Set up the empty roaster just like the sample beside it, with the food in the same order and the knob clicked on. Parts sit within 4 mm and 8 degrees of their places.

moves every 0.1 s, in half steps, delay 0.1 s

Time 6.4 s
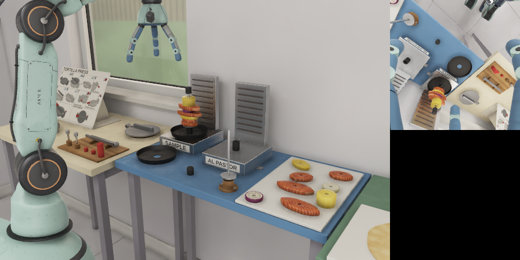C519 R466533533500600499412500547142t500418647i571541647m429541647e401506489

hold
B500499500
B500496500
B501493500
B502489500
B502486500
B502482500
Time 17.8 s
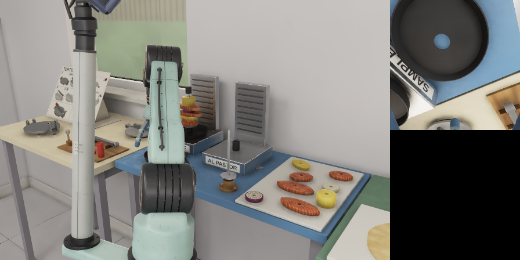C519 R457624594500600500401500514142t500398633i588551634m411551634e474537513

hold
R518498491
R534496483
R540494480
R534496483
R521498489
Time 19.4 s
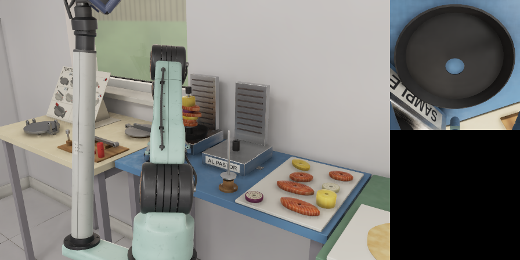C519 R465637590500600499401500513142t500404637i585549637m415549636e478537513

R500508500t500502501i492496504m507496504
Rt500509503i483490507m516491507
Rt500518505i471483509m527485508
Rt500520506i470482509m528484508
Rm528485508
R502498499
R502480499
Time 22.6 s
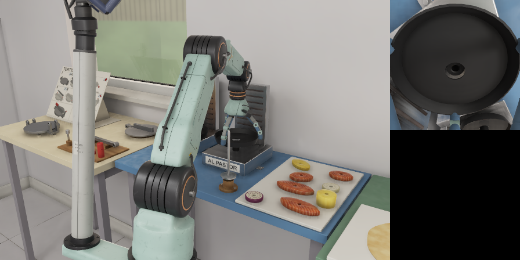C519 R535617578499600500401499514142t500412642i578544641m423544642e504530501

R500508500
R500520500
R500532500t501521507i472483509
R500538500t501515506i479487508m519489508
R500534500t500505502i493496503m506496503
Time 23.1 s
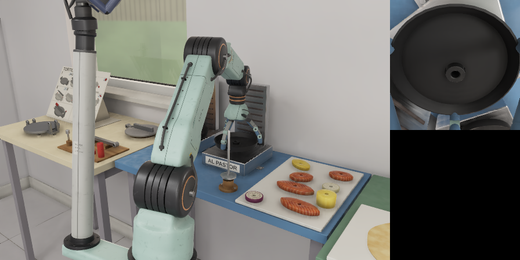C519 R535622578500600500401500514142t500411642i578544641m423544642e504530502

R499526498t500499499i501501499m499501499
R499514498t500497498i503502498m498502498
R500504500t500496497i504502497m496502497
hold
Rt500496497i501501499m498501499
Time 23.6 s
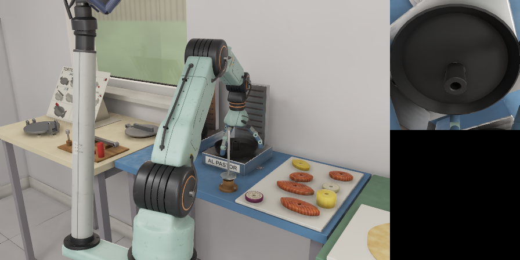C519 R535627578500600500401500514142t500407639i582547639m419546639e505532503

Ri501501499
Rt500497499m499501499
R500496500i501501499m499501499
R500482500m499502499
R498464497t500505504i496498504m504498504
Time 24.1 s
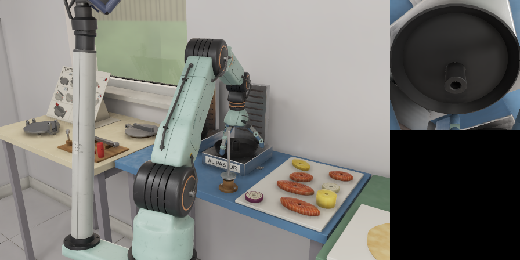C519 R535626578500600500401500514142t500403637i583548637m417547638e505532503

R495454484t500512508i491495507m509495507
R494454471t500512508i490494508m510494508
R492456460t500511506i489494506m511494506
R490458457t500508503i489494504m511494503
R490460457t500507502i490494502m511494502
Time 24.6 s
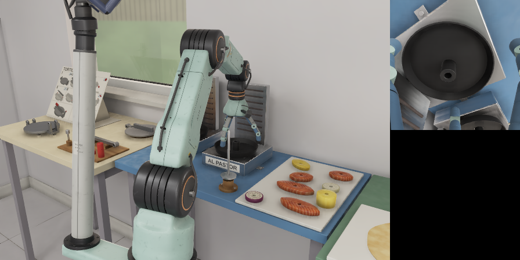C519 R533614571500600500401500514142t500417646i572542645m428541646e503525496

R490462457t500505500i488493500m511493500
R490462457t500505500i490494500m510494500
R490462457t500506500i490494500m510494500
R490460457t500510500i490494500m510494500
R490460457t500510500i490494500m510494500
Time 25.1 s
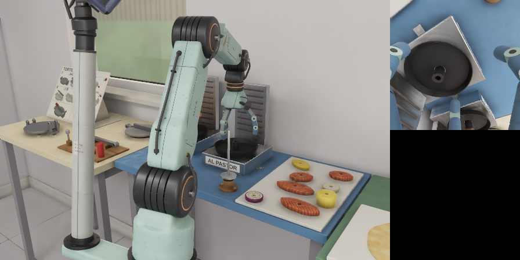C519 R531604559500600500401500514118t500427647i556532647m445532647e498517484

R490462457t500509500i490494500m510494500
R490462457t500508500i490494500m510494500
R490460457t500508500i490494500m510494500
R489460455t500509500i490494500m510495500
R489462455t500510500i496498500m504498500
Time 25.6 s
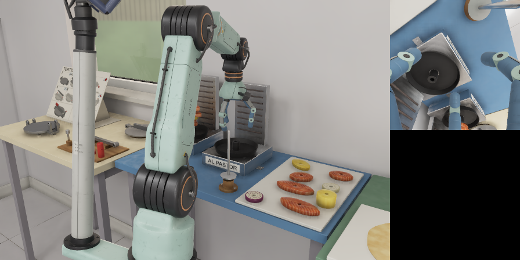C519 R528593547500600500401500514085t500442647i540523647m460523647e493511472

R490466452t500510500i496498500m504498500
R488470451t500509500
R489474448t500503500i499499500m501499500
R488478446t500505499i490494498m509495498
R488484446t500505500i499499500m501500500
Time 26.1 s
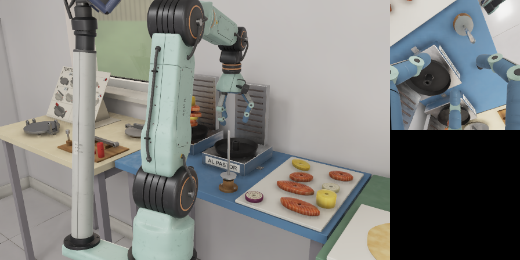C519 R525585534500600500401500514069t500454647i536520647m465520647e487506459

R488492451t500505500
R491496459t500503500
R494498475m498501500
Ri501501500
hold
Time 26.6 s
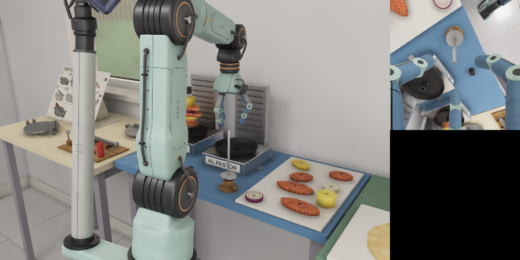C519 R522583523500600500401500514064t500459647i534519647m466520647e482505449

hold
R500520500t500506500i495497500m505497500
R500542500t500512500i490494500m510494500
R501564502t500512500i490494500m510494500
R501576502t500512500i489494500m510494500
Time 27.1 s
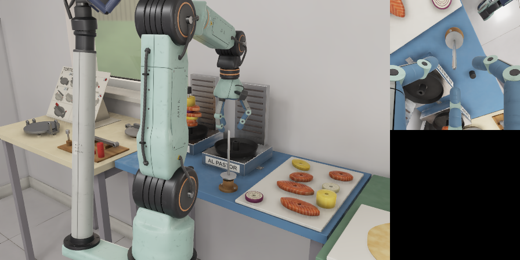C519 R523589524499600500401499514050t500468647i529516647m472517647e483505450

R500578500t500512500i489494500m510494500
R499570498t500512500i489494500m510494500
R499554498t500513500i489494500m511494500
R500534500t500506500i495497500m509494500
R501516502t500505500i495497500m505497500
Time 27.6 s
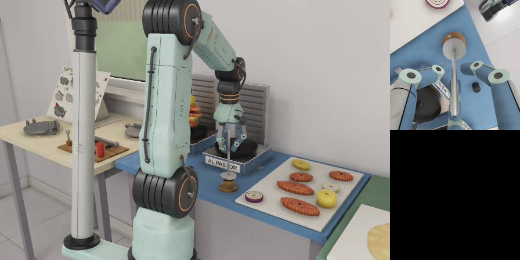C519 R522607523499600500401499514015t500486647i514508647m486508647e486506455

R500506500t500502499i497498499m502499499
Rt500506498i493496497m505497497
Rt500502499i497498498m503498498
R500500500t500505498i494497497m507496497
Rt500507497i491495495m510494495
R500496500t500509495i488493493m512493493
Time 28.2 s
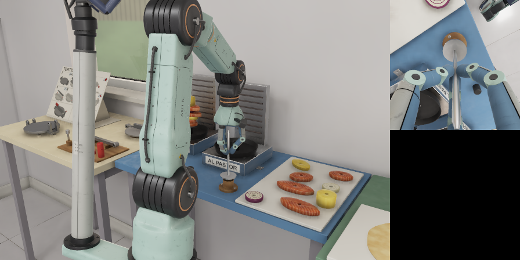C519 R522608524499600500401499514005t500490646i509505646m491505646e486506456

R500482500t500508496i490494494m511494494
R500464500t500506496i492495495m509495495
R500452500t500507496i490495494m510494494
R501448506t500508496i489494494m511494494
R508452535t500511494i486492491m515492491
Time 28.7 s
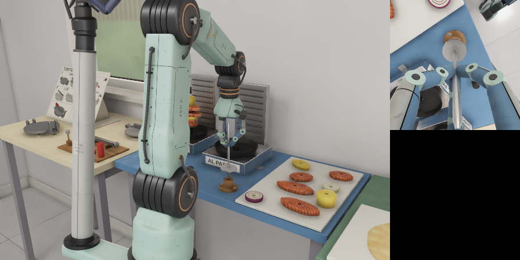C519 R523600524500600500401500514004t500491646i509505646m492505646e485505454

R516458568t500514492i483490488m518490488
R521464591i482490488
R523468599i483491488
R521472600i483491489
R522472601502500499500t500513493m517490489
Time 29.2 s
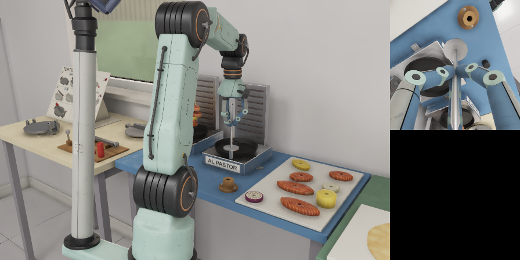C519 R527590544500600499401500514003t500491645i508504645m492505646e491508466

R524472600
R522472597
R521474588
R518478576t500512493i484492490m516491489
R512486558
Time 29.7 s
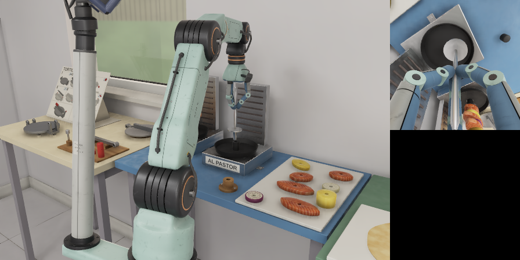C519 R533583570500600499401500514003t500491646i508504645m492504646e499519488

R508494540i485492490
R505504523
R504512510
R501514502
R500516500
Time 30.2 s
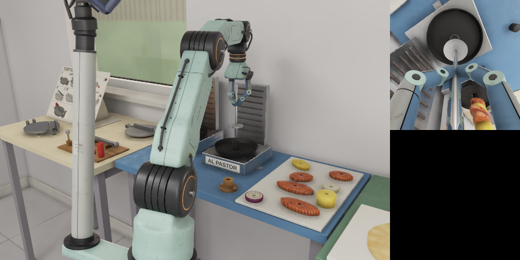C519 R535583578500600500401500514003t500491645i509505645m492504646e502526498

R500516500
R500514500
R500508500
hold
hold
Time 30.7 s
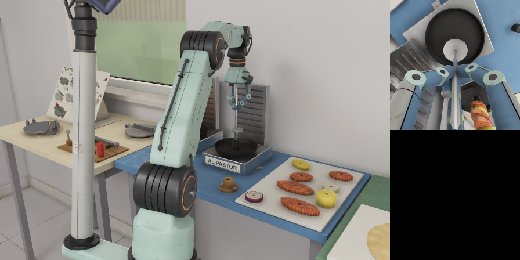C519 R535587578500600500401500514003t500491645i509505645m492504646e502526497

hold
R502506499
R503514498
R502518499
R500516500
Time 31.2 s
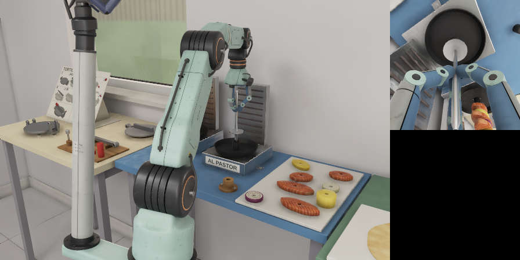C519 R535589578500600500401500514003t500491645i508505645m492504645e502526497

R500510500
Rt500513493i484491490m518490488
Rt500514492i482490488m520489486
Rt500515491i481489487
R500508500
R500498500i482490488
R500486500i481490488
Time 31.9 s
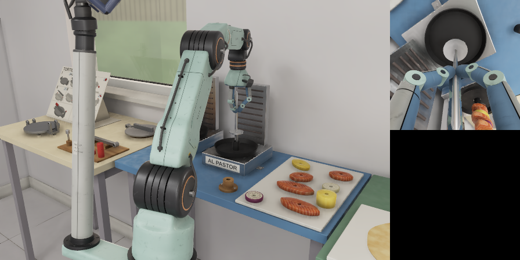C519 R535589577500600500401500514002t500492645i509504645m492505645e502526497

R500486500
hold
hold
Rt500514492
hold
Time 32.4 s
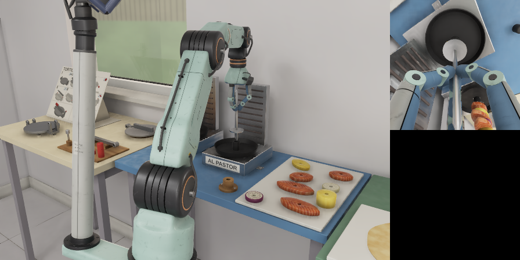C519 R535587577500600500401500514002t500492645i509505646m492505645e502526497

R498500501
R496502505t500513492i482490488m518489487
R498508504
R498514501i483491489
R499514498
